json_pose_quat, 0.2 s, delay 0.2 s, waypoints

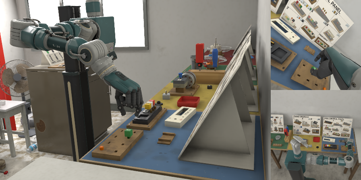R 466 -543 94, 0 1 -100, 100 2 0, 17, tips 16 24 125, 15 69 125, 6 43 74, -10 40 66, -21 39 60. Camera 824 -1332 383, -38 89 -24, 92 38 -6
{"arm": {"position": [0.466, -0.543, 0.094], "rotation": [0.003, -0.702, -0.713, -0.006], "gripper": 0.017, "thumb": [0.016, 0.024, 0.125], "index": [0.015, 0.069, 0.125], "middle": [0.006, 0.043, 0.074], "ring": [-0.010, 0.040, 0.066], "little": [-0.021, 0.039, 0.060]}}

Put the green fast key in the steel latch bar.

{"arm": {"position": [0.469, -0.572, 0.067], "rotation": [0.001, -0.702, -0.712, -0.005], "gripper": 0.018, "thumb": [0.016, 0.025, 0.125], "middle": [0.007, 0.043, 0.074], "ring": [-0.010, 0.039, 0.065], "little": [-0.022, 0.039, 0.059]}}
